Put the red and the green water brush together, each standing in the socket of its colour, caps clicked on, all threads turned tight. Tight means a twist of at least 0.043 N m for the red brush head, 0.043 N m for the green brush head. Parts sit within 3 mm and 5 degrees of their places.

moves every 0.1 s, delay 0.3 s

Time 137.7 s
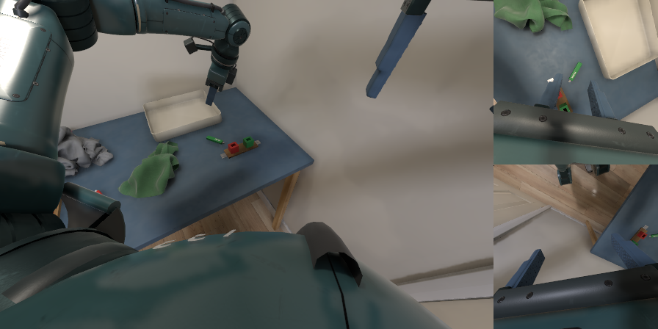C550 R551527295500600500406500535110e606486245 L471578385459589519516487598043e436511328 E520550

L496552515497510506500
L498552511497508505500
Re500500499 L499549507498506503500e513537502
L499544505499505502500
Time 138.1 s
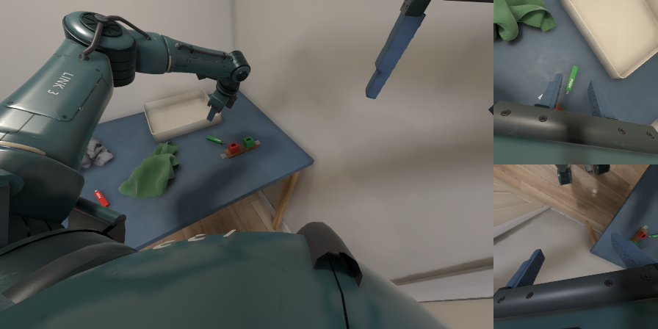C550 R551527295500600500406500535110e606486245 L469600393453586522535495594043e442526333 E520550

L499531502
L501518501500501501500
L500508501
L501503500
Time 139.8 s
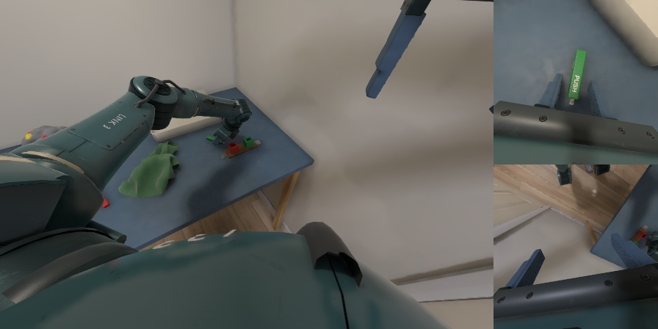C550 R551527295500600500406500535110e606486245 L469631395451584524544499590043e451550333 E520550

hold
L500500500
hold
hold
hold
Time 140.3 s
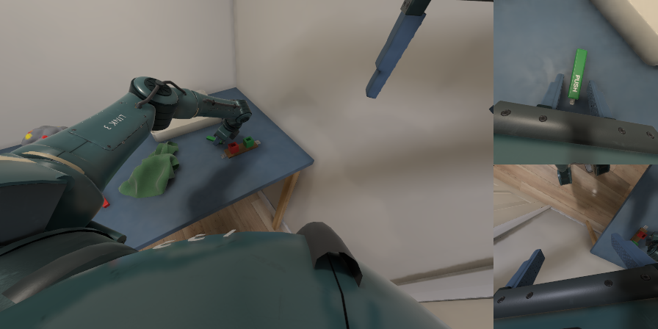C550 R551527295500600500406500535110e606486245 L469632395452584524544499590039e452550333 E520550

hold
L500500500500500500493
L500500500500500500504
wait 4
L500493500
L501485500501499500500
L503473500507493498500
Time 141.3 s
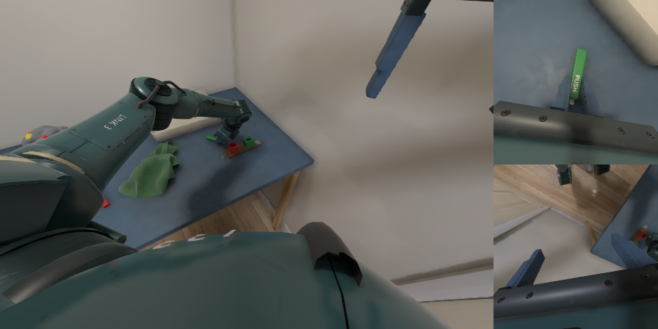C550 R551527295500600500406500535110e606486245 L469632395452584524544499590017e452550333 E520550

L506466499514485495500e490475503
L512468498520478492500e495477502
L516476497524474490500e500484501
L518482497526473488500
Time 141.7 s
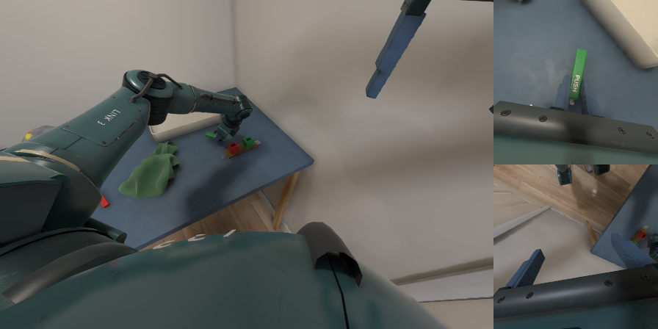C550 R551527295500600500406500535110e606486245 L470625395451583526540495592017e449546333 E520550

L519487497527473487500
L519489497527473486500
L519491496526473484500
L519493496526474483500
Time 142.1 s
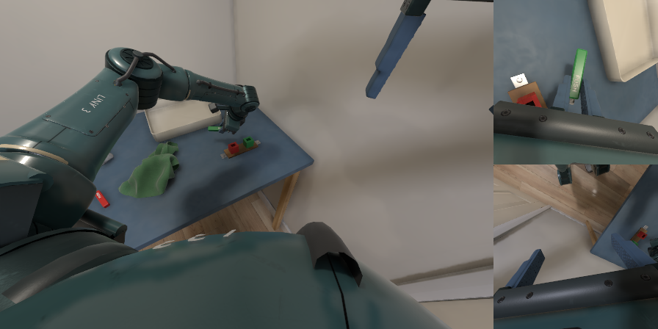C550 R551527295500600500406500535110e606486245 L476614394452580537502459591017e448538334 E520550

L520495496526475482500e509501500
L520496496526476481500e510500500
L520495496526477480500
L519496496526477479500
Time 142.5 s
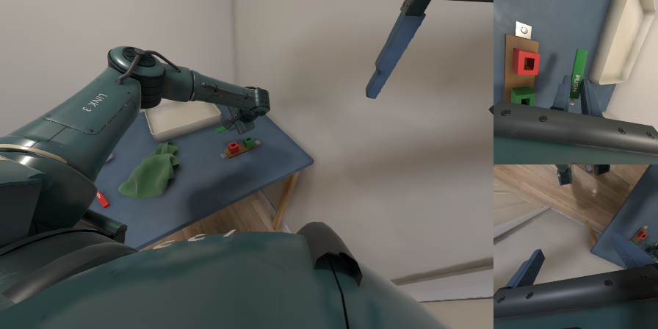C550 R551527295500600500406500535110e606486245 L485610392453574548456433560017e450538334 E520550

L519498495526477478500
L519499496525479476500
L519500496525480475500
L517501496524481475500e509510498
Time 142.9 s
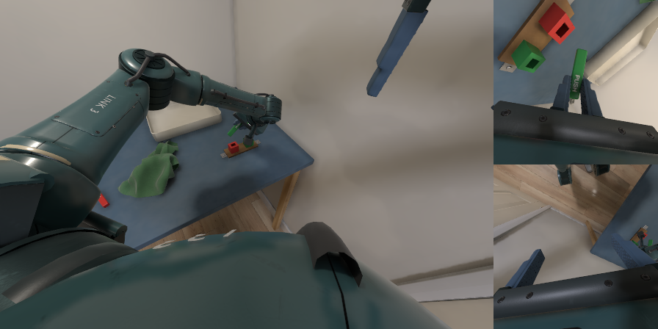C550 R551527295500600500406500535110e605486245 L493607390455567559423437512017e454539333 E520550

L515501497522483477500
L511502498517487481500
L506502499511492487500
L503501499506496494500
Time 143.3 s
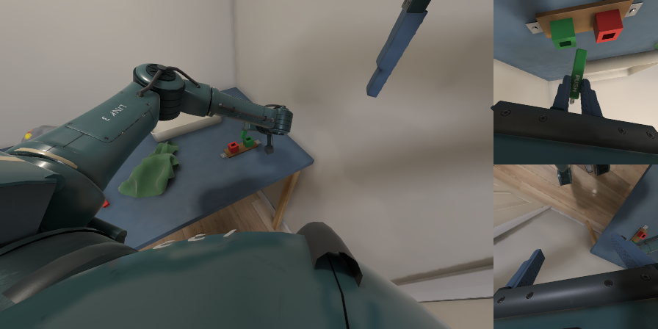C550 R551527295500600500406500535110e605486245 L501607388458559569409473468017e458544333 E520550

hold
L500500500
L499500501500500500500
hold
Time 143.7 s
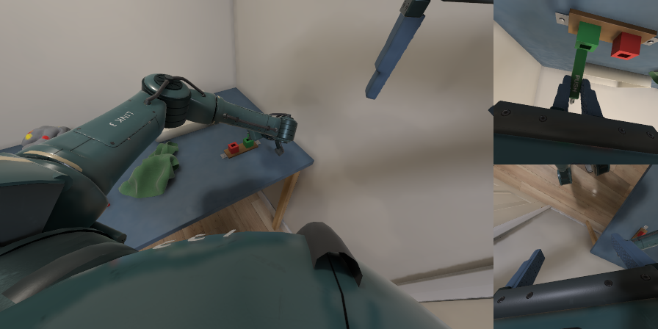C550 R551527295500600500406500535110e606486245 L505608388460555574412499453017e460548332 E520550

L497502500500500499500
L494505500
L495508500500500499500
L498511500
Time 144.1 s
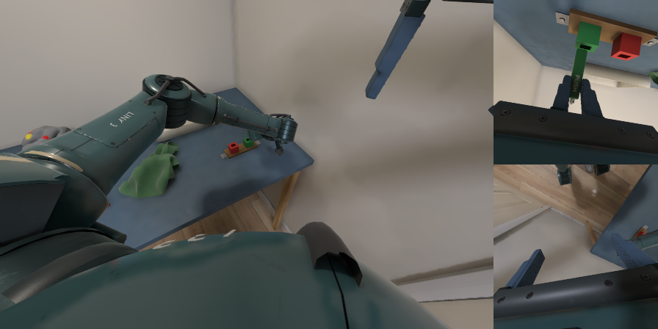C550 R551527295500600500406500535110e606486245 L505608388460554574412500452017e460548332 E520550

L500515500
L500518500
L500516500
L501510500
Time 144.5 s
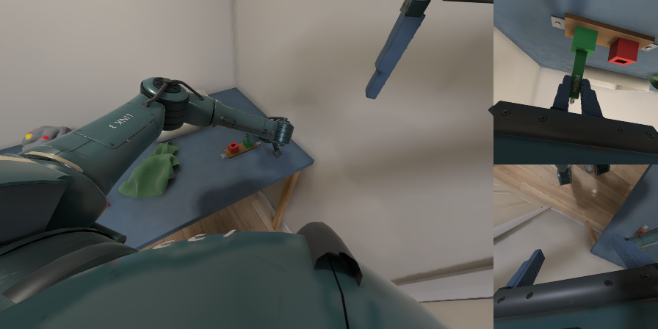C550 R551527295500600500406500535110e606486245 L503611388460555574412501452017e458550332 E520550

L500505500
L500501500
hold
hold
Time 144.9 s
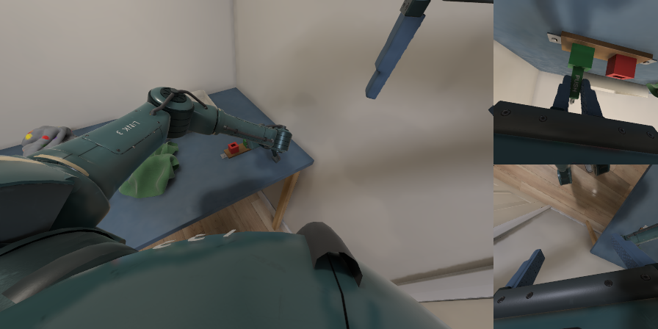C550 R551527295500600500406500535110e606486245 L503618388460555574412501452017e460554331 E520550

L500501500500500500514
hold
hold
hold
hold
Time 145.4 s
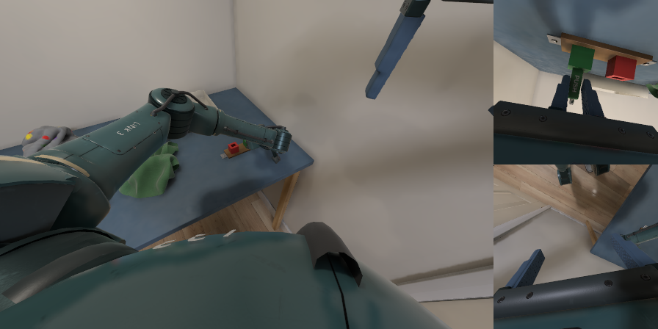C550 R551527295500600500406500535110e606486245 L503618388460554574412501452025e460554331 E520550

hold
L500500500
hold
hold
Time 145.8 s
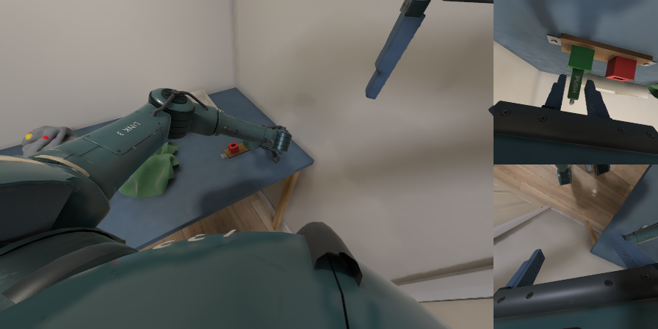C550 R551527295500600500406500535110e606486245 L503618388460554574412501452031e460554331 E520550

hold
hold
hold
hold
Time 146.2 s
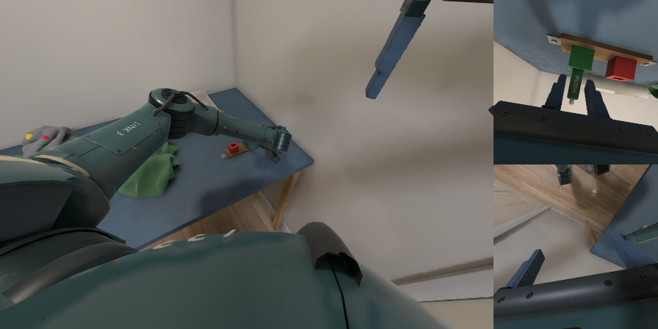C550 R551527295500600500406500535110e606486245 L503618388460554574412501452031e460554331 E520550

hold
hold
hold
hold
hold
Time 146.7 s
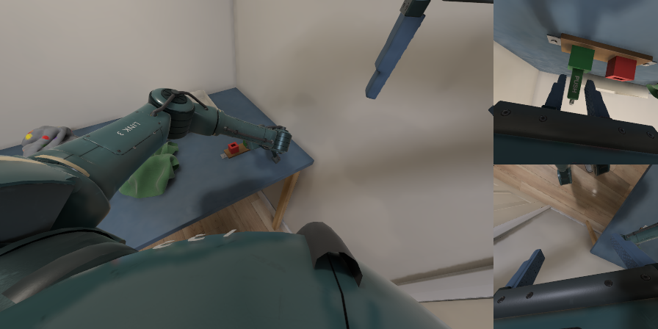C550 R551527295500600500406500535110e606486245 L503618388460554574412501452031e460554331 E520550

hold
L502494496e503494502
L503488491499500499500
L498479485497499496500
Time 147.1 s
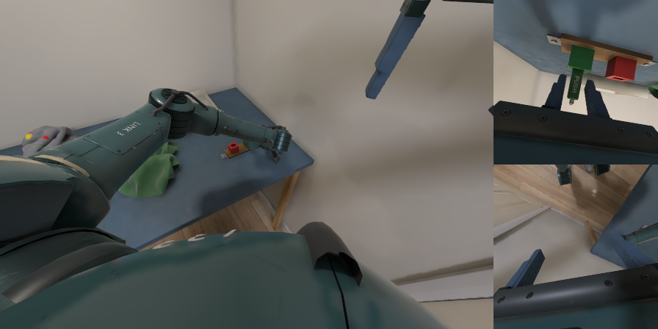C550 R551527295500600500406500535110e606486245 L503618388460554574412501452031e460554331 E520550

L488474481494499492511
L471479479491499488500
L456488478489499486500e431484498
L449495477488498485500e426488490
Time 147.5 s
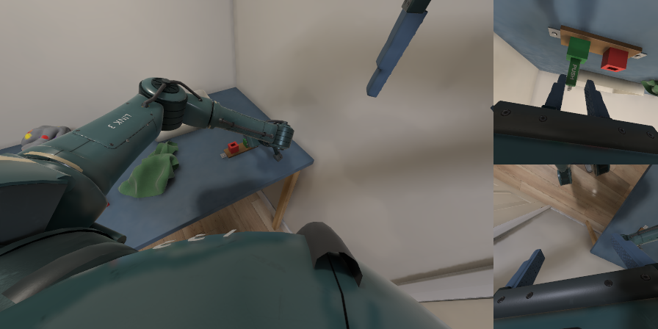C550 R551527295500600500406500535110e605486245 L502611383462558572413503452032e457550332 E520550

L448498477488497485500e426490482
L448500476488498486500e429493474
L448500476487498487500e431494466
L447502476487497487500e438495460
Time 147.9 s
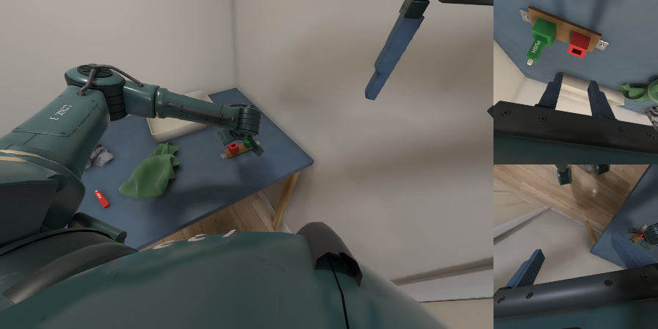C550 R551528295500600500406500535110e606486245 L484607373476576561415513449042e430543331 E520550

L447503476487497488500
L448503475487497488500
L448502475487497488500
L448504475487497489500
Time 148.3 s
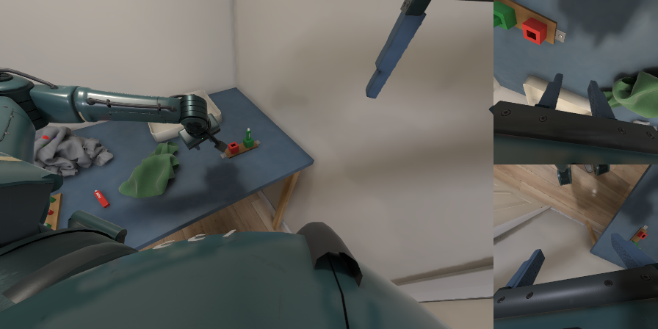C550 R551527295500600500406500535110e606486245 L461606362490589544420520443042e400540317 E520550

L448504475487496489500
L448505476487496489500
L448506475486497490500
L448506474485497490500
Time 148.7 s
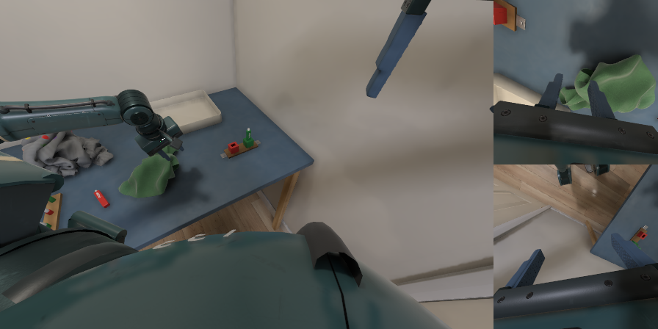C550 R551527295500600500406500535110e606486245 L438608352506596526426522436042e380539294 E520550

L449506475486497490500
Re500500501 L449508475485497490500e496502478
L450509475485497491500
L450510475485497491500
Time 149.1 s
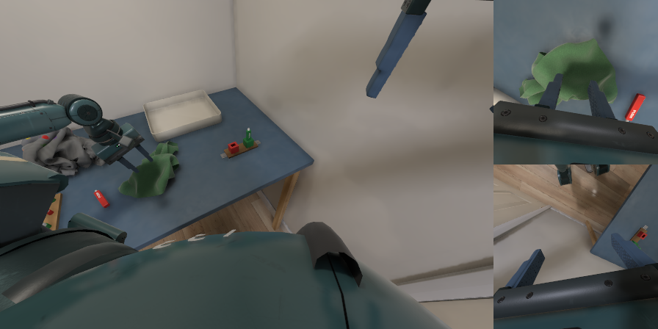C550 R551527295500600500406500535110e606486245 L415610341521598506433518428042e372537274 E520550

L450512475484497492500
L455516477484498492500
L462519480485498493500
L474518487489499496500
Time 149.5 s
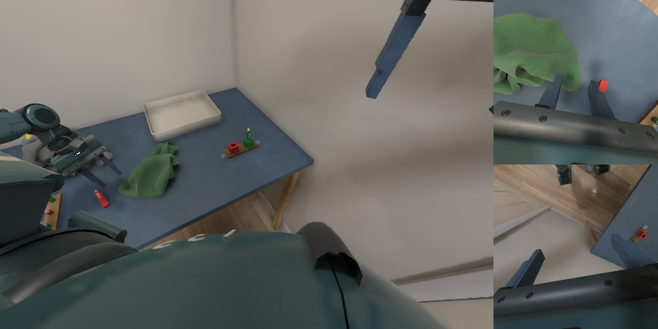C550 R551527295500600500406500535110e606486245 L393614330535593485439511421042e371538267 E520550

L487514494494500498500
L495508498
hold
hold
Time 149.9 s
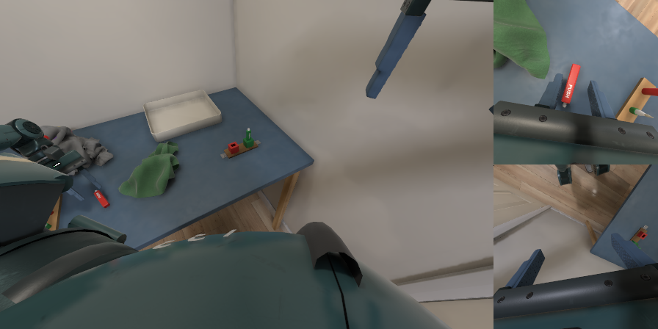C550 R551527295500600500406500535110e606486245 L379622323544584469441501419042e373539276 E520550

L498500505500503500500
L497502510500506500500
L498512510499506501500
L498520507500505501500
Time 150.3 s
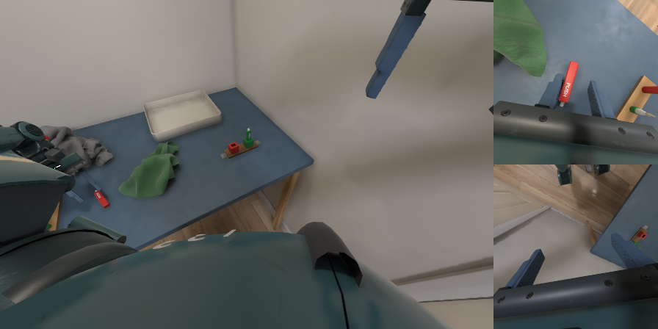C550 R551527295500600500406500535110e606486245 L378623323544584468441500419042e373539279 E520550

L499519503
L499514501500501500500
L500508500
hold
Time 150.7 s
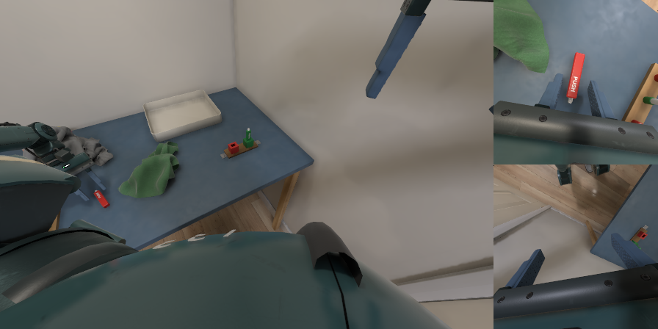C550 R551527295500600500406500535110e606486245 L377629327541584464435500424042e377541287 E520550

hold
L499499500500500500468
hold
L500500500
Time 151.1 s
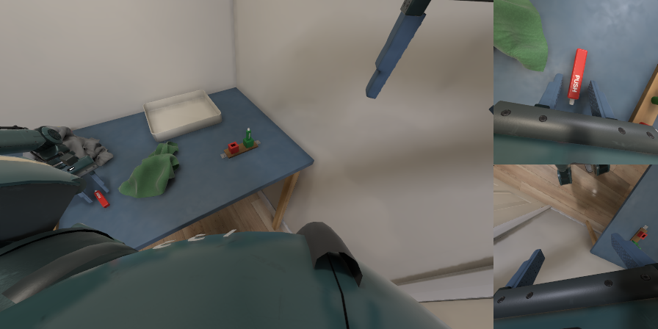C550 R551527295500600500406500535110e606486245 L377632327541584464434500424042e378542290 E520550

hold
hold
hold
hold
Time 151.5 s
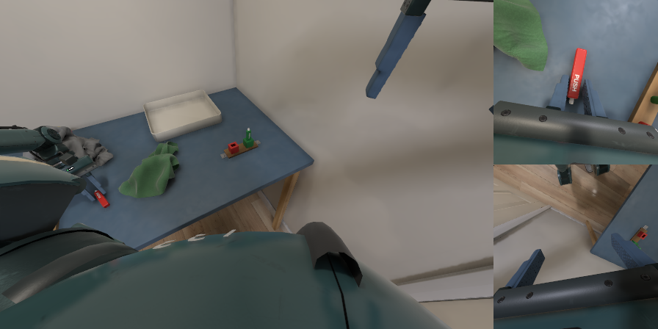C550 R551527295500600500406500535110e606486245 L377632327541584464435500424020e378542290 E520550

hold
L501493500500500500504
L502484500501500500500
L506473503504500502500
L513464507507501503500
L525464513511502505500
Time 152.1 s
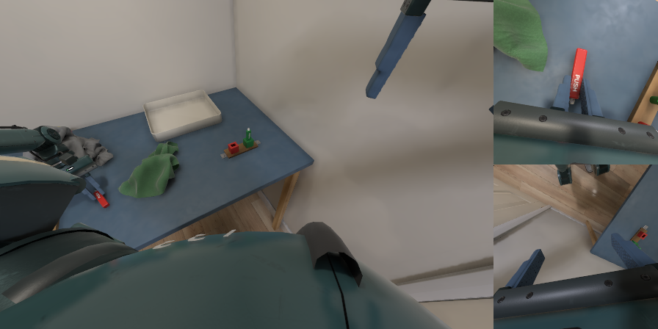C550 R551527295500600500406500535110e606486245 L377631327541584464434499425017e378542289 E520550

L537470519514502508500
L544476523516502509500
L547481524517503509500e499501490
L549486524517503509500e501503500
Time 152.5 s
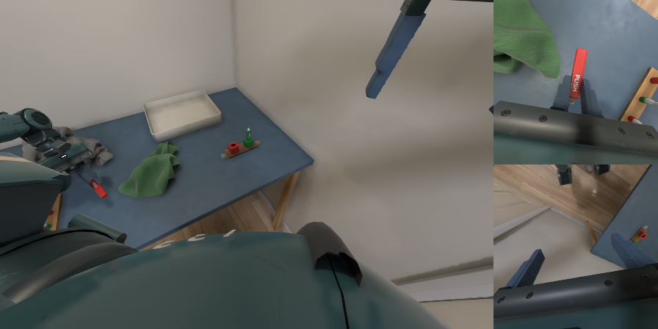C550 R551527295500600500406500535110e606486245 L381619329537588471433503425017e373538276 E520550

L551489524516503509500
L551491524516503510500
L550492524516503510500
L549494525515503511500
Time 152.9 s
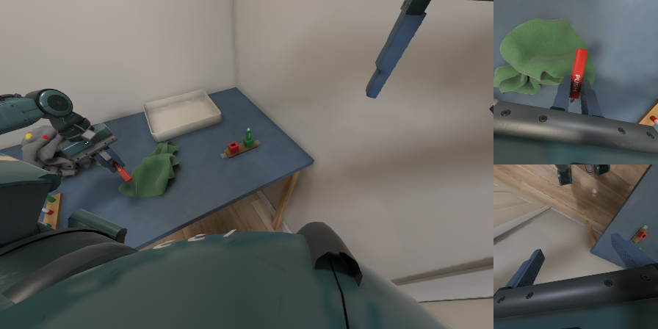C550 R551527295500600500406500535110e606486245 L403608340521598496429512431017e372538272 E520550

L550495525515503511500
L550496524515502511500
L550496524515502512500
L550497524515503513500e538502555
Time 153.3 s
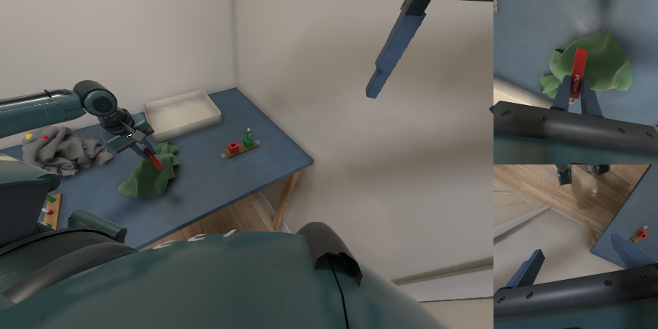C550 R551527295500600500406500535110e606486246 L425604350505598519424516438017e375538283 E520550

L550498524514503513500e546501554
L549499525514502513500e551503550
L550501524514502514500e558506546
L550502523514502514500e565508540
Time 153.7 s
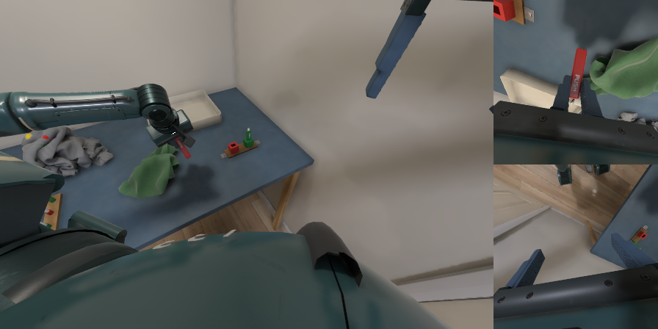C550 R551527295500600500406500535110e606486245 L448603361489591540418515444017e388539305 E520550

L550503522515502514500e566509532
L546506520514502514500e567510524
L541508518513502514500e563511516
L528508513510501511500e544513507
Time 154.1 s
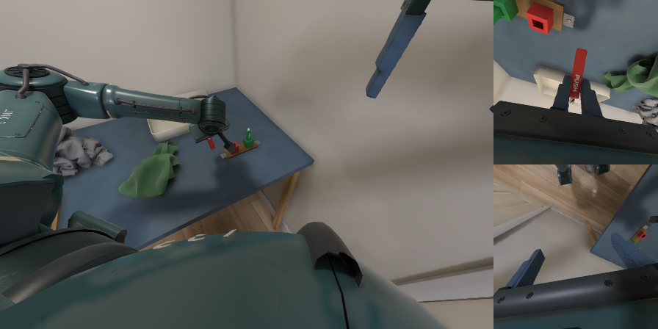C550 R551527295500600500406500535110e606486245 L469603371473576559414509449017e413541325 E520550

L515509506506501507500e526510502
L505507502
hold
hold
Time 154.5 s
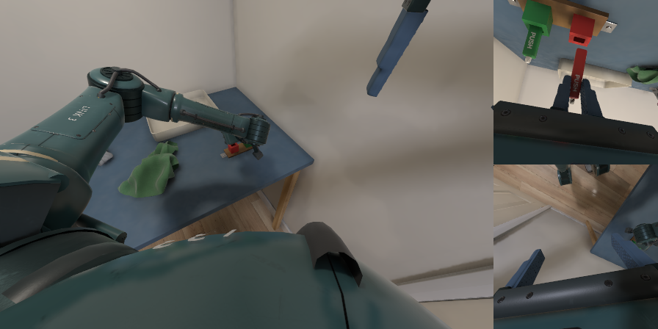C550 R551527295500600500406500535110e605486245 L486605378462558571413502451017e439546333 E520550

L499503499
L499507499499499499500
L499511500
L500512500
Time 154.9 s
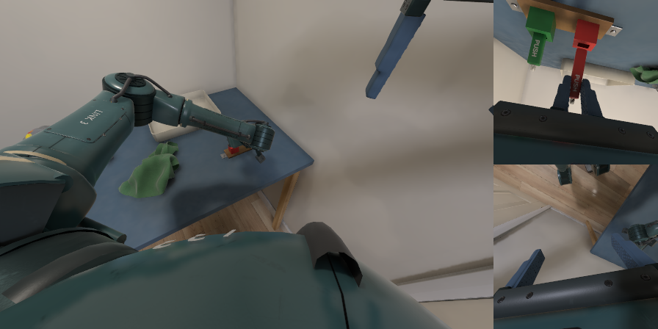C550 R551527295500600500406500535110e606486245 L488608379460554574412500452017e441548333 E520550

L500514500
L500516499
L500514500
L500510500
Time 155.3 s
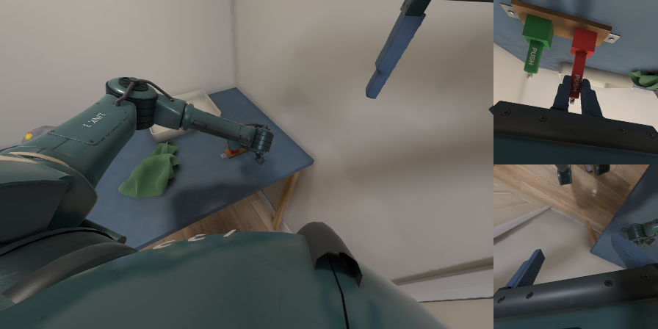C550 R551527295500600500406500535110e606486245 L488611379459555573413500451017e442550332 E520550

L500505500
hold
hold
L500501500500500500514
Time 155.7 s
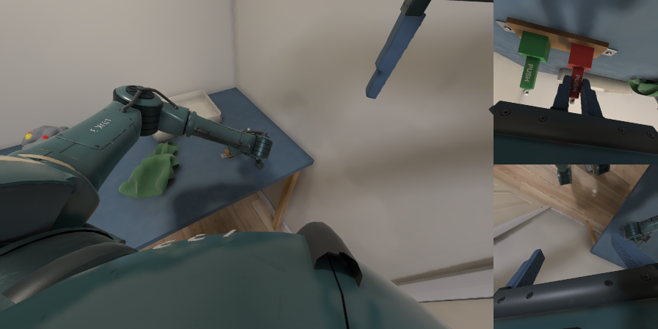C550 R551527295500600500406500535110e606486245 L488618379459555573413500451017e443554332 E520550

hold
hold
L500500500
hold
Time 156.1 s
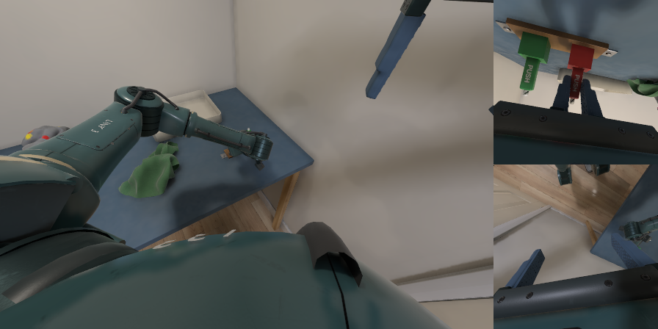C550 R551527295500600500406500535110e606486245 L488618379459555573413500451022e443554332 E520550

hold
L502495496
L503488491499500500500
L497482485496501501500e491486502
L487480480493503501497e479482501
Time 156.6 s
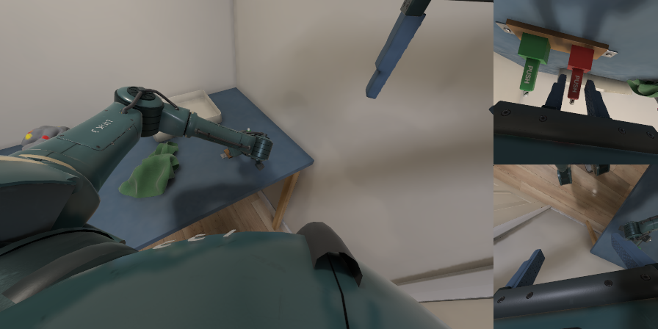C550 R551527295500600500406500535110e606486245 L488618379459555573413500451031e443554332 E520550

L470487478489505502500e461482497
L456495477487507502500e449484491
L449499477487507502500
L448500477487507502500
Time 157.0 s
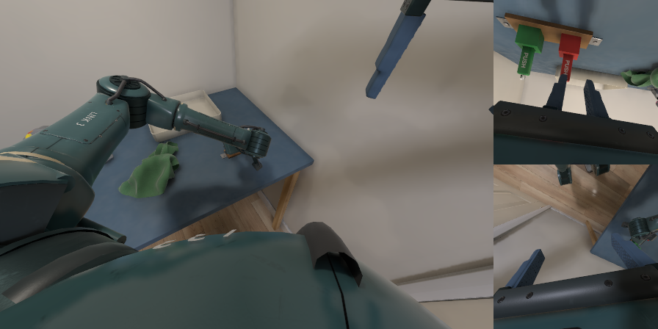C550 R551527295500600500406500535110e606486245 L486611373461559571412497453029e438549332 E520550

L448501476487507502500
L448501476487507502500
L448502476488507502500
L449502476488507501500
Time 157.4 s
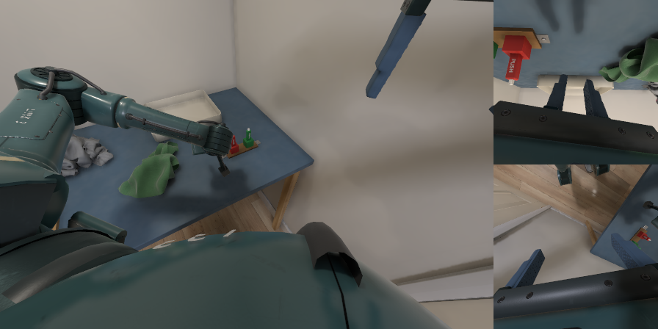C550 R551527295500600500406500535110e606486245 L462609362467572561407485467028e414543326 E520550

L448502476488508501500
L449501476489508500500
L448502476489508500500
L448502476489508500500
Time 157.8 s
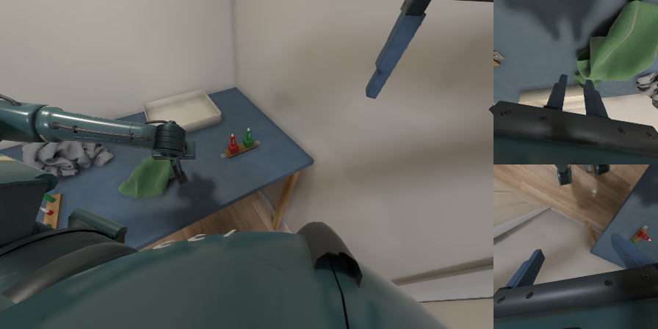C550 R551527295500600500406500535110e606486245 L439610351472582551404478482028e389540307 E520550

L448502476489508500500e481506431
L447503475489509500500
L449503475490509499500
L448503475490509499500
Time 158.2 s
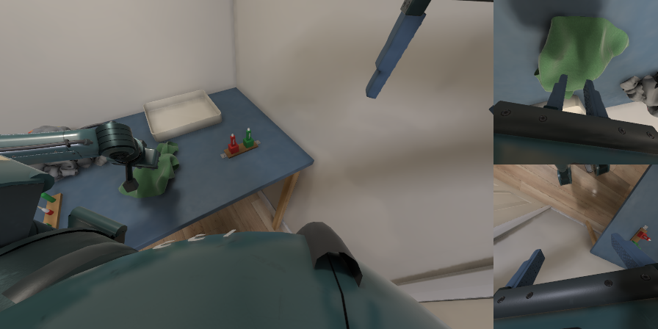C550 R551527295500600500406500535110e606486245 L417611341478589540403477498028e373540279 E520550

L448503475490510499500
L449503475490510498500e504496467
L449503475490510498500e504497473
L449503476490511498500e503495480
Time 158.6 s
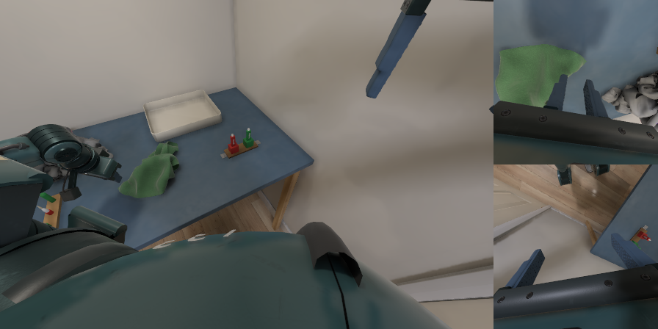C550 R551527295500600500406500535110e606486245 L394612330485595528403480515028e370540252 E520550

L449504475490511497500e502496488
L450504475490511497500e500498495
L453505476490511497500
L458506479491510497500
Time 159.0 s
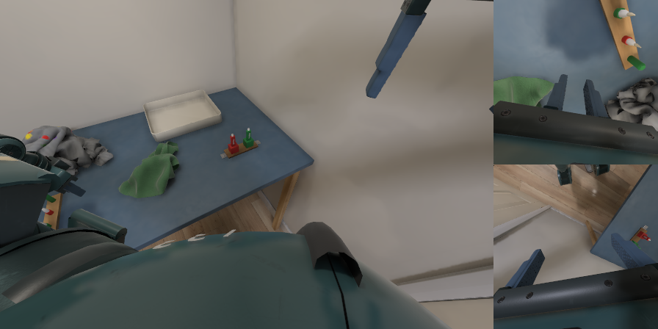C550 R551527295500600500406500535110e606486245 L372614320492598516406487532028e372538240 E520550

L470506485493508497500
L482505491495506498500
L493503496497504499500
hold
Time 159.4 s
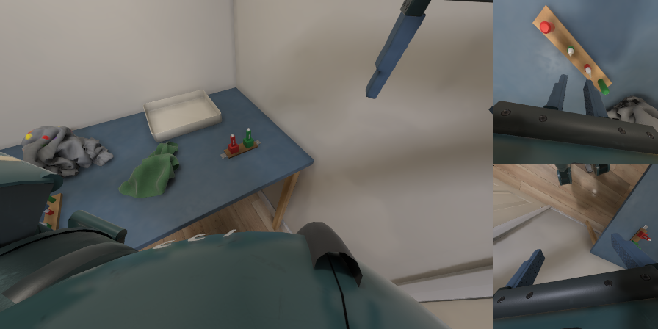C550 R551527295500600500406500535110e606486245 L354616311498600504411496546028e372537239 E520550

L500500500
hold
L499500501
L497501507500500501500
L494505512
